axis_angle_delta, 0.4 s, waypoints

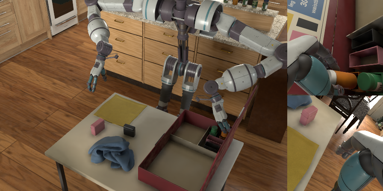R 475 -365 132, 0 0 -100, 100 -1 0, 119, tips 21 -14 152, 30 130 154, 6 130 155. L 421 512 120, -24 42 -88, -83 -56 -4, 32, tips 21 -29 154, 30 -82 155, 6 -81 154. Base. Camera 1819 787 1360, -69 -41 -60, -52 86 1

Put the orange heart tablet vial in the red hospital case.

right position: 0.0 0.0 0.0; index: 0.0 0.0 0.0; middle: 0.0 0.0 0.0
left position: 0.0 0.0 -0.8; gripper: 1.7; thumb: 0.2 -1.8 -0.3; index: -0.1 1.4 -0.4; middle: -0.1 0.4 -0.2
base: 0.0 0.0 0.0
